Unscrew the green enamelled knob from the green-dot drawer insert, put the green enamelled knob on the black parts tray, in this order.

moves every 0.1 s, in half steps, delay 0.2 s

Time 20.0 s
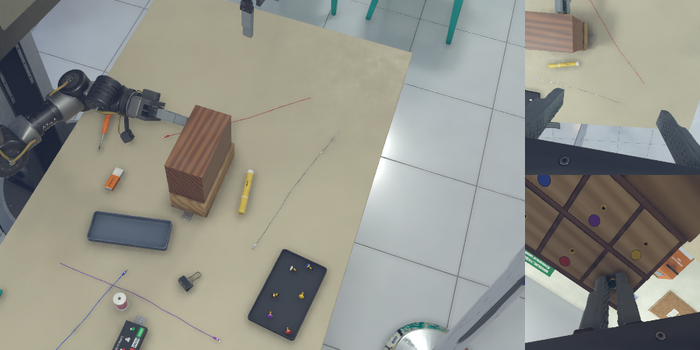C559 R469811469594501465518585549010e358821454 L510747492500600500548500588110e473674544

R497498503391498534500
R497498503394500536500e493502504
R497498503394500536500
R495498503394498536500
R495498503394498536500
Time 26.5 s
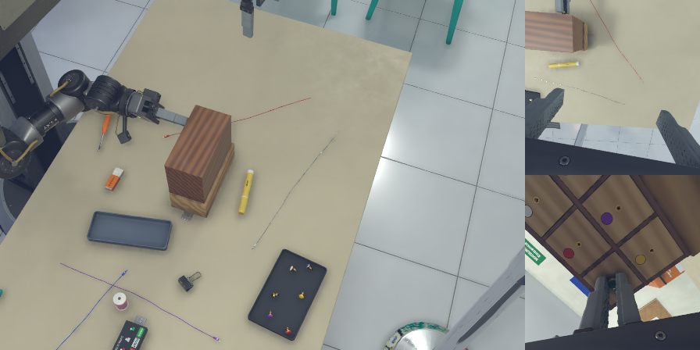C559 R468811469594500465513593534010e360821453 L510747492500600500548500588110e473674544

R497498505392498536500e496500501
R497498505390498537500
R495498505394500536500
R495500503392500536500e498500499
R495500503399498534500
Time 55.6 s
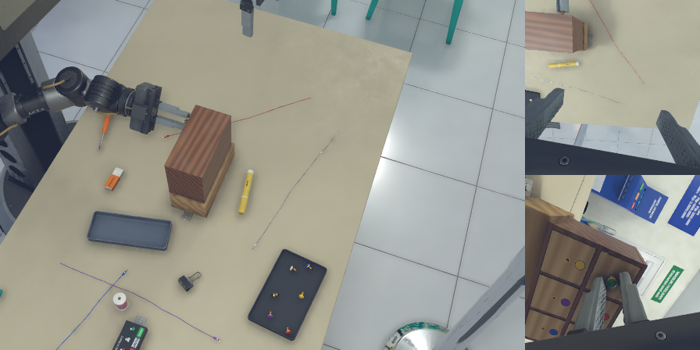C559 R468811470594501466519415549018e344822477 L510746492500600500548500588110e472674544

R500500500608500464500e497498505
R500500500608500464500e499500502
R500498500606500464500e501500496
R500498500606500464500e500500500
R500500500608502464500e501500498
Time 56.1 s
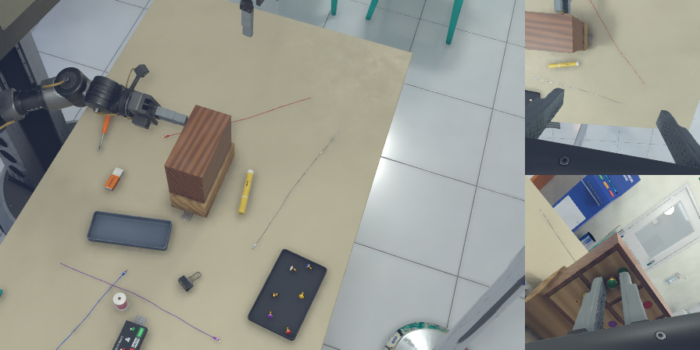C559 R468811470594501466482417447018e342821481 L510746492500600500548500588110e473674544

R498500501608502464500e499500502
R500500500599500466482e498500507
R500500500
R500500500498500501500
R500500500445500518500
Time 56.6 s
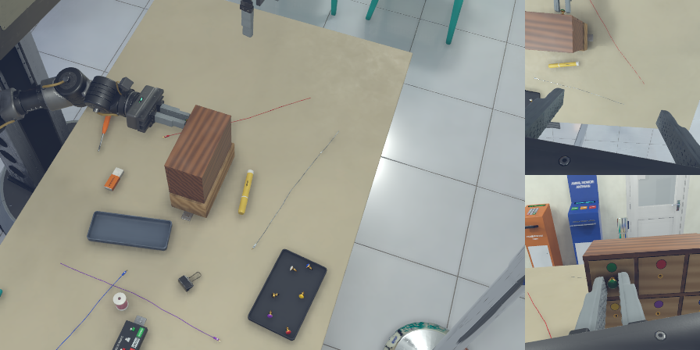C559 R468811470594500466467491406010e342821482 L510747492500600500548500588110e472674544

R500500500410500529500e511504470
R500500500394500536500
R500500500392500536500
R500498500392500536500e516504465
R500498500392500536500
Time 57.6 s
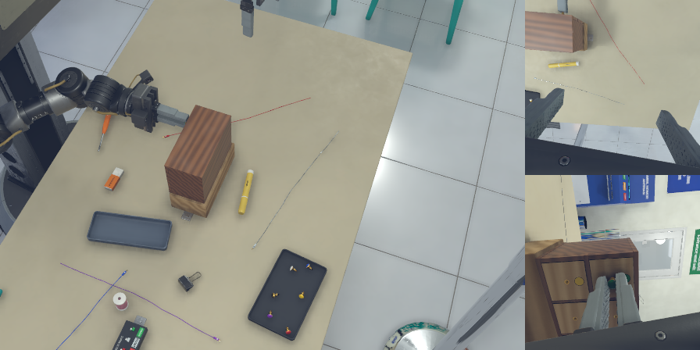C559 R468811470594501466510403524010e347823470 L510747492500600500548500588110e473673544

R500498500394500536500
R500498500394500536500e520500472
R500496500394500536500
R500496500392498536500
R500496500392498536500e520496474
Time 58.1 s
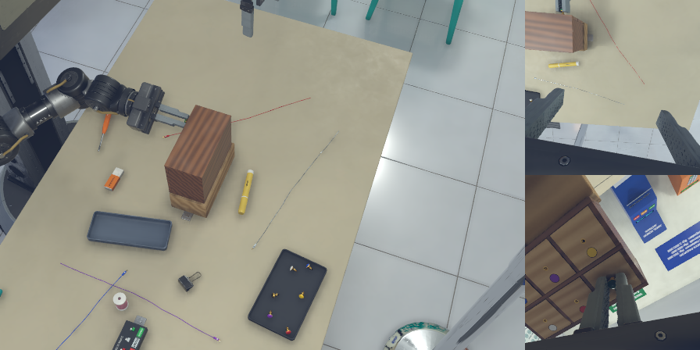C559 R468811470594501465534473590010e352822462 L510747492500600500548500588110e473674544

R500496500392500536500
R500496500391500534500
R498496501393498534500e521494476
R499496502392498536500
R499496502392500536500
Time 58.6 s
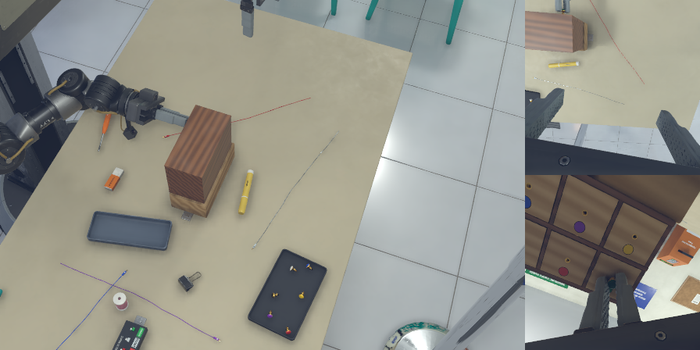C559 R468811470594500465522577560010e357821455 L510747492500600500548500588110e472674544

R497498503392498536500e503498495
R497498503392498536500
R497498503392498536500
R495498503392500536500e494502502
R495498503394500536500
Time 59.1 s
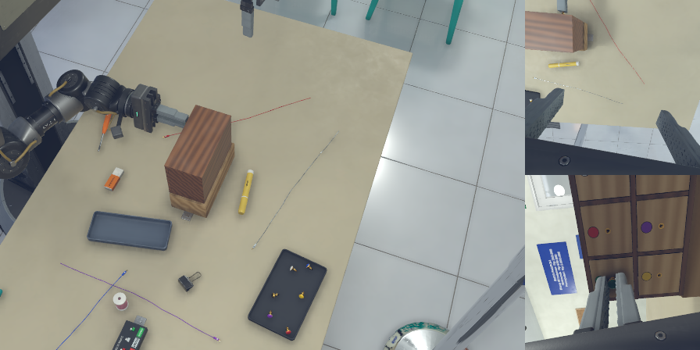C559 R468811470594500465488594468010e360820452 L510747492500600500548500588110e473673544

R495498503394498536500
R493498504401498534500
R493500504437500520500
R493500504475500507500
hold
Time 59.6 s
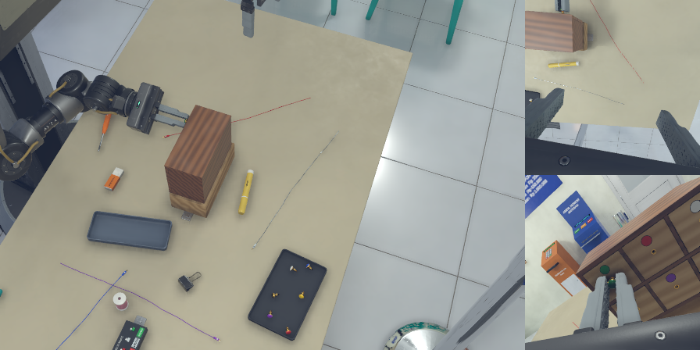C559 R468811470594500466467531411010e361820451 L510747492500600500548500588110e473673544

hold
R497500503512500497510
R498500501527500491508
R500500500553500482500
R500500500578500474500e490504509
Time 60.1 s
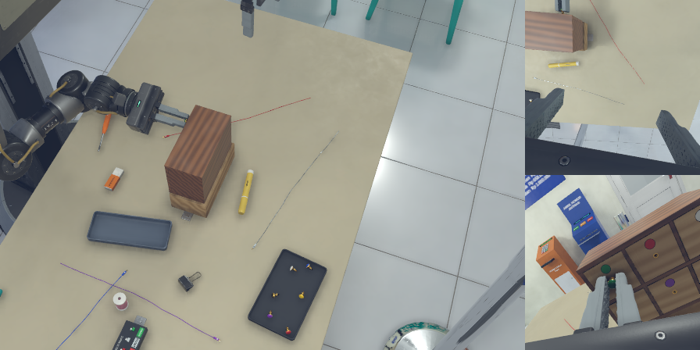C559 R468811470594500466468534412010e361820451 L510747492500600500548500588110e473673544

R500500500590500471500
R500500500590500471500
R500500500591500468500
R498500501591500468500e485504514
R498500501591500468500
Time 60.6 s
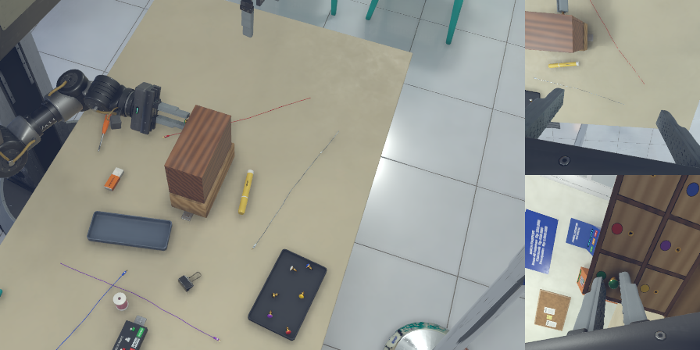C559 R468811470594500466487593465018e357821455 L510747492500600500548500588110e472674544

R500500500582500473482
hold
R500500500494500502500
R498498501451500517500
R498498501422500526500e516496481
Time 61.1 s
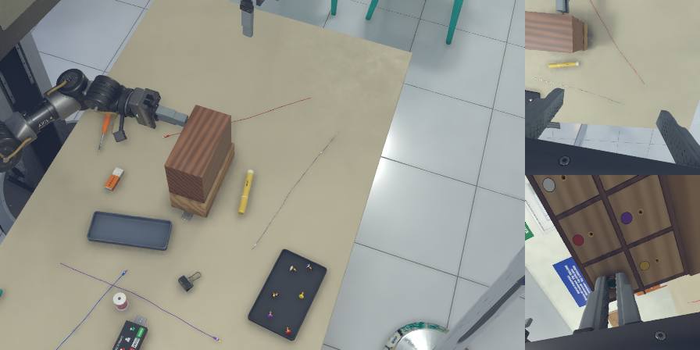C559 R468811470594500465506599516010e355822458 L510747492500600500548500588110e472674544

R498498501412500529500
R498498501409500530500
R498498501409500530500
R498498501409500530500e516494481
R496498501409500530500
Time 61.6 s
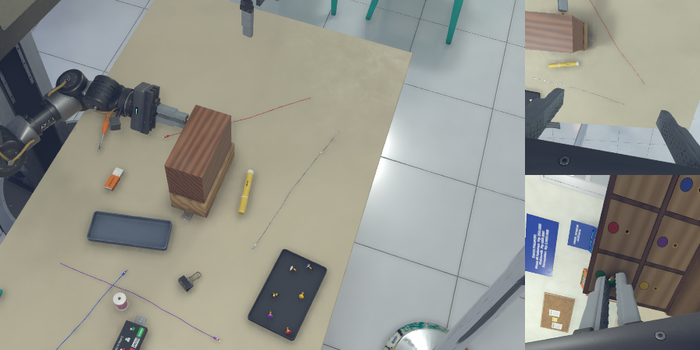C559 R467811470594500466481583448010e357821454 L510747492500600500548500588110e472674544

R498500501415500530500
R498500501445500520500
hold
R500500500
hold
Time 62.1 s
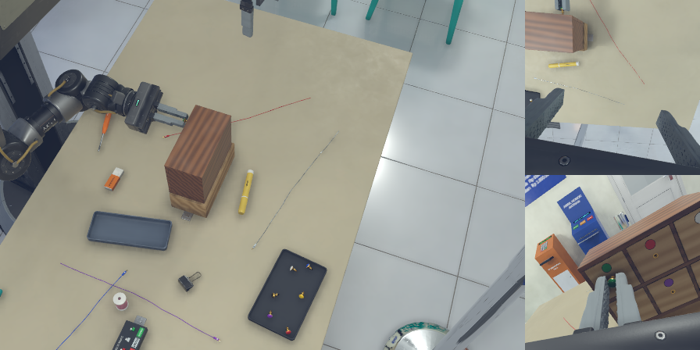C559 R467811470594500466467528410010e361820451 L510747492500600500548500588110e473673544

R498500501
R491502506502496499500
R480504511505490497500
R471494509507486496500
R469478500510482497500
R481448476509480502500e494484419
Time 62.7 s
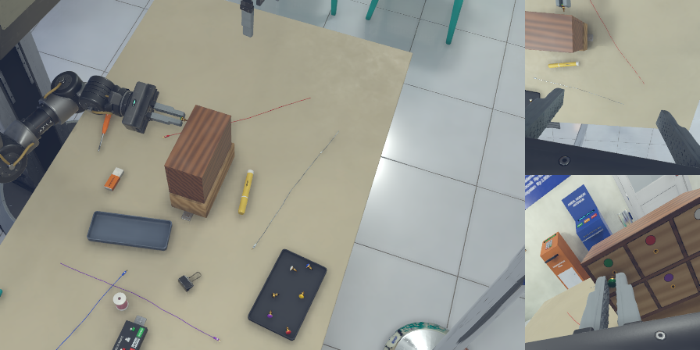C559 R463811472596500471473531409010e357820447 L510747492500600500548500588110e473673544

R500424452505482505500e514472401
R525420436502486508500
R543434427497494511500
R561454422493500514500
R571470422492504518500
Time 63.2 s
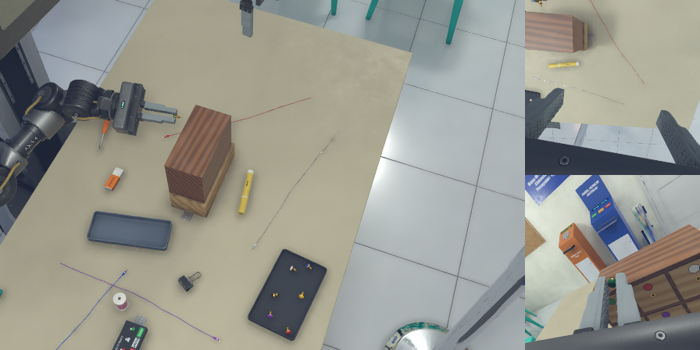C559 R465794459599506484483534407010e361813425 L510746492500600500548500588110e473673544

R576484420491508521500e565438434
R578492420489510521500e562434436
R580502417489512521500e552438445
R580510417491512521500e541448460
R578516418493512520500e533460475
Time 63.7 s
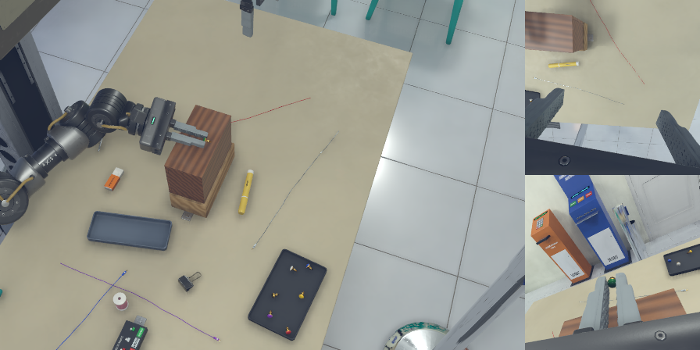C559 R485790438595522476471522407010e376797409 L510747492500600500548500588110e473674544

R576520418493510520500e530472490
R575522416493508520500e534480504
R572524419495504522500
R572526417498502523500
R570526420500502523500
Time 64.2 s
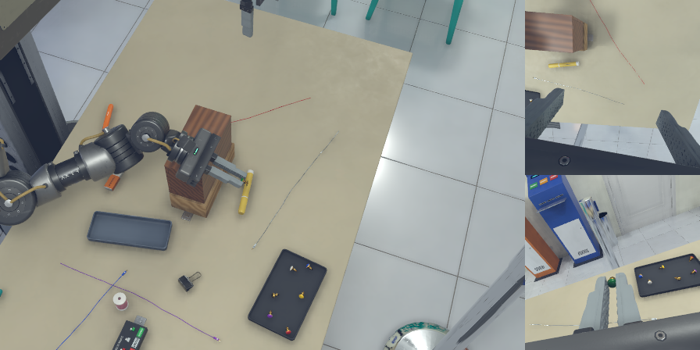C559 R505795414586537466460509409010e386789407 L510746492500600500548500588110e473673544

R570524418502500524500
R567524417505500526500
R557520425504498524500
R545516441503498520500
R534512454504498515500
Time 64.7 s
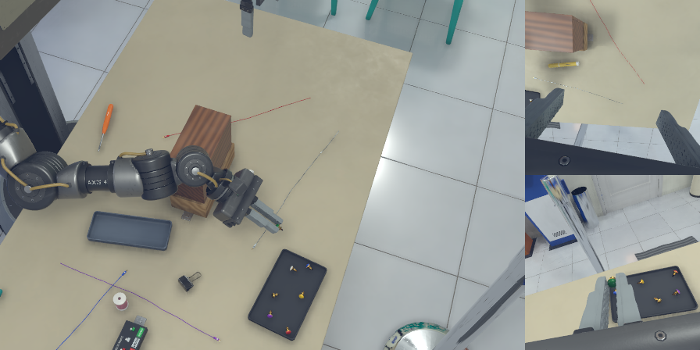C559 R523801392576555466458502409010e404776411 L510747492500600500548500588110e473673544

R521508470503498512500
R511506485
R503502497501500502500
hold
hold
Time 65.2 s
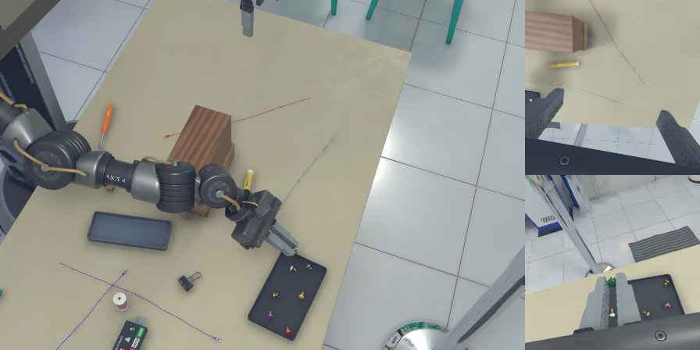C559 R528803384571562468458500409010e412765414 L510746492500600500548500588110e473673544

hold
R500508500e501512504 L500508500e500508500
R500520500e501524504 L500520500e500520500
R500536500e501536502 L500534500e500534500
R500546500e501542502 L500546500e502542501
R500552500e501544502 L500552500e505546503
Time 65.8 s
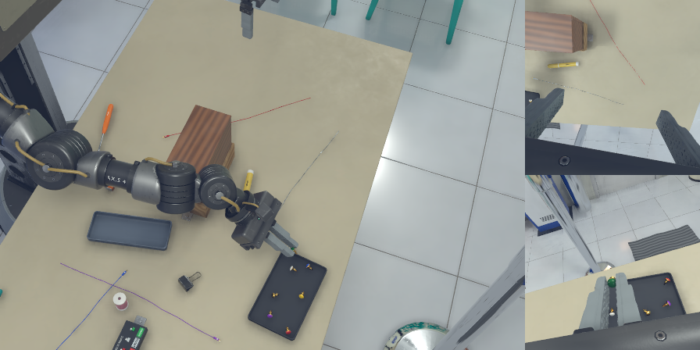C559 R527805384571562468458500409010e413767414 L510749492500600500548500588110e473675544

R500548500e501542502 L500548500e505544503
R500538500e502538501 L498538501e501540502
R501536502e502538499 L498536501e498538501
R501538502e502540499 L500538500e498540501
R498542501e500542500 L500540500e499542498
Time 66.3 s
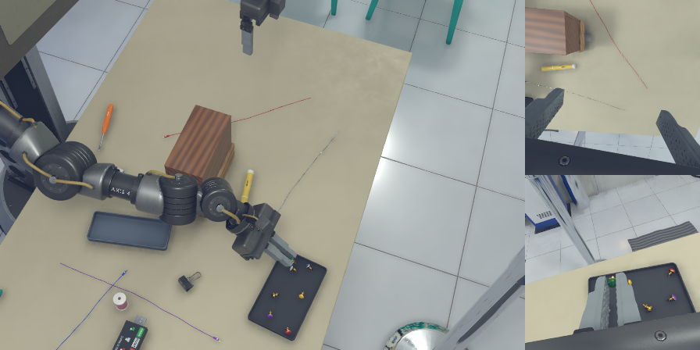C559 R528818384571562468458500409010e413780415 L510762492500600500548500588110e473689544

R499540498e500540500 L500538500e500540500
R499540498e500540500 L500540500e500540500
R500538500e500540500 L498540501e500540500
R499538502e500540500 L498538501e500540500
R498536501e500538500 L500534500e498538499
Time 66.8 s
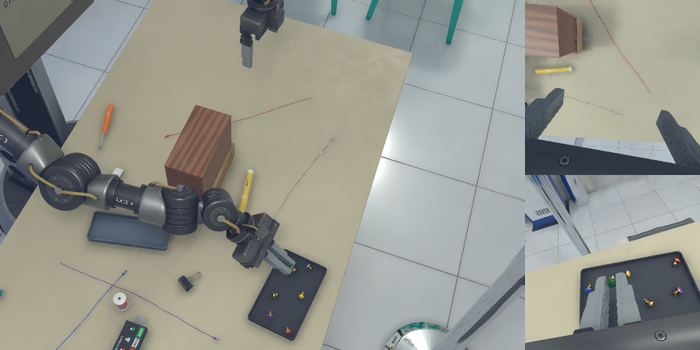C559 R528829384571562468458500409010e413791415 L510773492500600500548500588110e473700544

R500526500e499536498 L500524500e493532498
Re501520498 L500512500e493518498
hold
hold
hold
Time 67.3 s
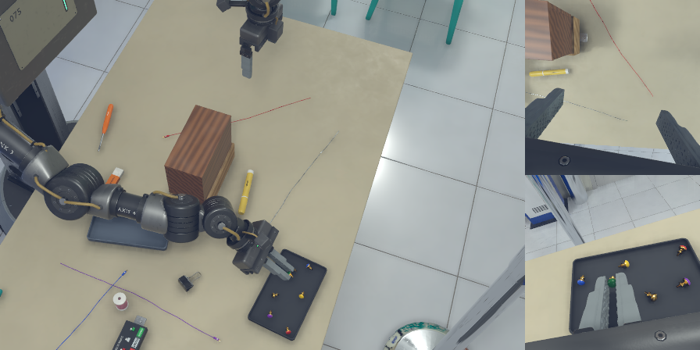C559 R528836384571562468458500409010e413798414 L510779492500600500548500588110e472706544

hold
R503512495
R504522491
R505530488
R506532490
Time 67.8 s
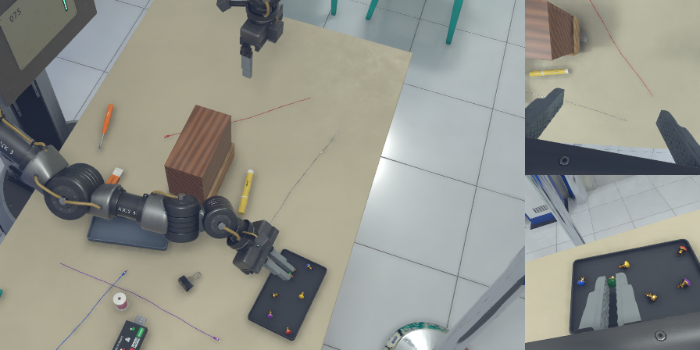C559 R528836384571562468458500409010e413798415 L510779492500600500548500588110e473706544

R504526493
R503520495
R501516498
R500510500
hold
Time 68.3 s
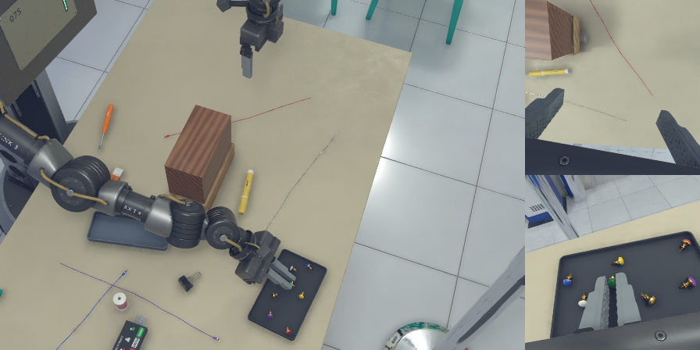C559 R529844381571562468458500409010e417795418 L510779492500600500548500588110e473706544

hold
hold
R500500500500500500510
R500500500500500500505
R500500500
hold
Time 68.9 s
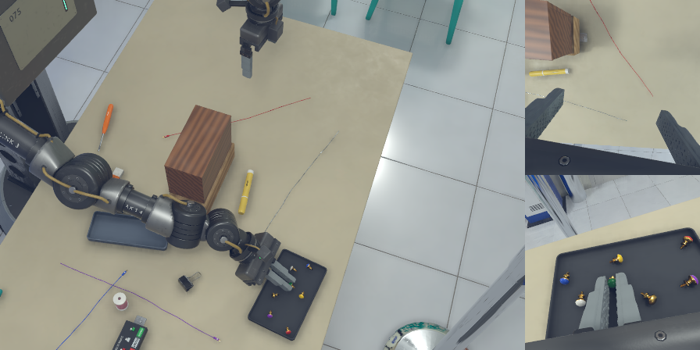C559 R529845381571562468458500409020e417795419 L510779492500600500548500588110e473706544

hold
hold
R500492500
R500480500499498496500
R500460500497498495500
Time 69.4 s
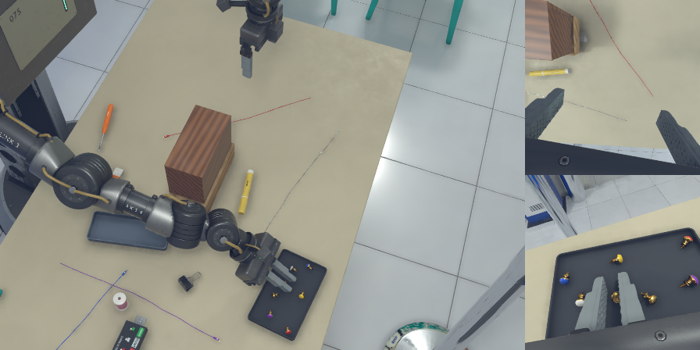C559 R529844381571562468458500409015e417795419 L510779492500600500548500588110e473706544

R496442501496500493500
R493420504496498493540
R487408505497498495540e475506467
R485410506497498495540
R485430506499498496540
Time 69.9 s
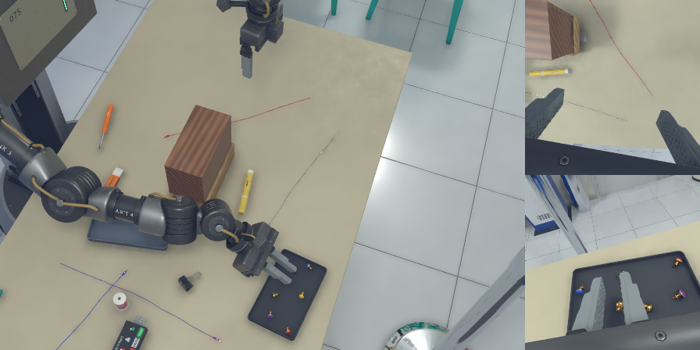C559 R528830382575557467460500409027e412798413 L510779492500600500548500588110e473706544

R490454503499500498540
R496480501500500500540
R500496500500500500533
hold
R500500500
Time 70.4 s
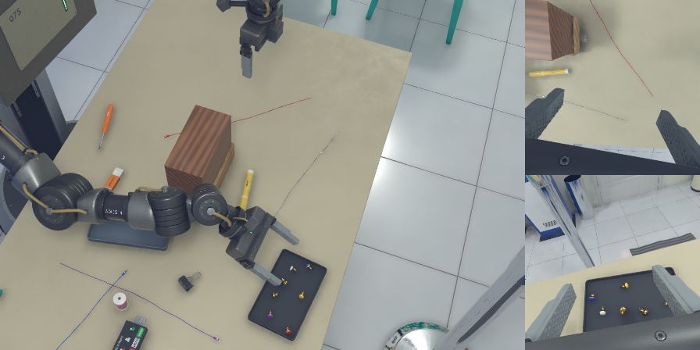C559 R526817383576555466460499408106e408797408 L510779492500600500548500588110e473706544

hold
hold
hold
hold
hold
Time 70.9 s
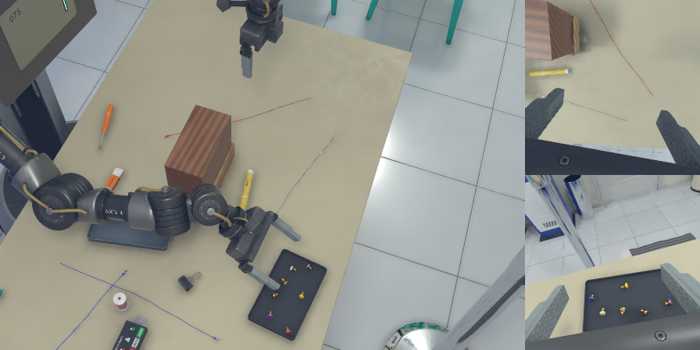C559 R526817383576555466460499408110e408797408 L510779492500600500548500588110e473706544

hold
hold
hold
hold
hold
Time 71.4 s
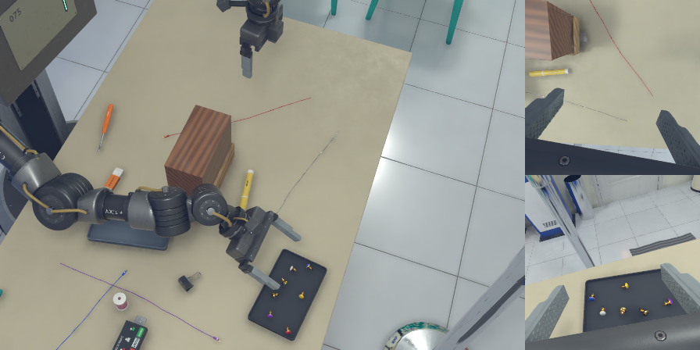C559 R526817383576555466460499408110e408797408 L510779492500600500548500588110e473706544

done
